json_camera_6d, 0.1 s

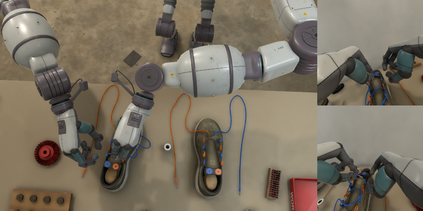R -189 149 888, 57 54 62, -24 83 -50, 3, tips 24 41 133, 27 75 136, 8 54 93. L -127 143 860, -35 68 64, 7 -67 74, 0, tips 20 -44 154, 26 -63 155, 9 -55 79. Base. Camera 1023, -1 -27 -96
{"right": {"position": [-0.189, 0.149, 0.888], "rotation": [0.785, -0.138, -0.603, -0.238, 0.833, -0.500], "gripper": 0.003, "thumb": [0.024, 0.041, 0.133], "index": [0.027, 0.075, 0.136], "middle": [0.008, 0.054, 0.093]}, "left": {"position": [-0.127, 0.143, 0.860], "rotation": [-0.935, -0.304, -0.184, 0.070, -0.665, 0.743], "gripper": 0.000, "thumb": [0.020, -0.044, 0.154], "index": [0.026, -0.063, 0.155], "middle": [0.009, -0.055, 0.079]}, "base": [0.000, 0.000, 0.000]}

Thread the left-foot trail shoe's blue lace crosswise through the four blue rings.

{"right": {"position": [-0.201, 0.150, 0.900], "rotation": [0.777, -0.136, -0.615, -0.247, 0.833, -0.496], "gripper": 0.003, "thumb": [0.024, 0.041, 0.133], "index": [0.027, 0.075, 0.136], "middle": [0.008, 0.055, 0.092]}, "left": {"position": [-0.126, 0.148, 0.869], "rotation": [-0.920, -0.329, -0.213, 0.070, -0.673, 0.736], "gripper": 0.000, "thumb": [0.023, -0.063, 0.148], "index": [0.028, -0.049, 0.149], "middle": [0.009, -0.055, 0.079]}, "base": [0.000, 0.000, 0.000]}
